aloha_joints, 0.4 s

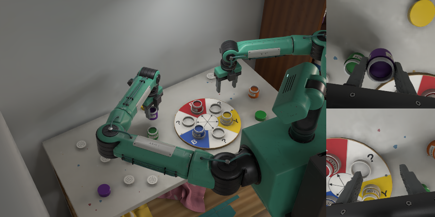R joints 95 23 -97 91 -86 85 -112, 609 -50 110, 1 0 -100, 0 -100 0, 68. L joints 93 50 -97 94 91 -85 75, 626 303 87, 0 0 -100, 51 -86 0, 47. Torso joints 575. Base. Camera -597 686 1465, 65 -23 -73, -38 -92 -4
[1.625, 0.873, -1.689, 1.644, 1.597, -1.489, 1.308, 0.43, 1.666, 0.397, -1.684, 1.593, -1.495, 1.482, -1.954, 0.62, 0.575, 0.000, 0.000, 0.000]

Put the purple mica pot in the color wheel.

[1.638, 0.762, -1.700, 1.789, 1.601, -1.475, 1.561, 0.33, 1.661, 0.614, -1.710, 1.699, -1.516, 1.467, -2.065, 0.62, 0.574, 0.000, 0.000, 0.000]
